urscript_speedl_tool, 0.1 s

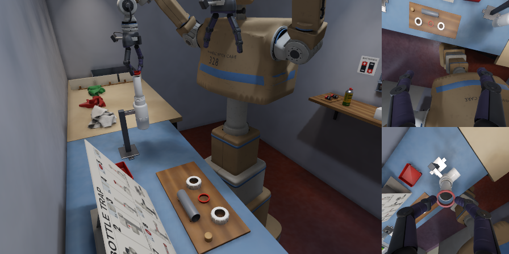R -233 230 960, 0 100 -1, 35 1 94, 35, tips 0 -25 146, 0 26 146. L 96 121 799, 0 100 0, -64 0 77, 126, tips 0 75 146, 0 -74 147. Base. Camera 592, -1 46 89, 100 3 0

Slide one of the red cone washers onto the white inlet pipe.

speedl(in_tool([-0.007, 0.005, 0.031, 0.00, 0.00, 0.00]), a=5) # right
rq_move(214) # right
set_thumb([0.000, 0.000, 0.000]) # right
set_index([0.000, 0.000, 0.000]) # right
speedl(in_tool([0.000, 0.000, 0.000, 0.00, 0.00, 0.00]), a=5) # left
rq_move(0) # left
set_thumb([0.000, 0.000, 0.000]) # left
set_index([0.000, 0.000, 0.000]) # left
set_base([0.000, 0.000, 0.00])
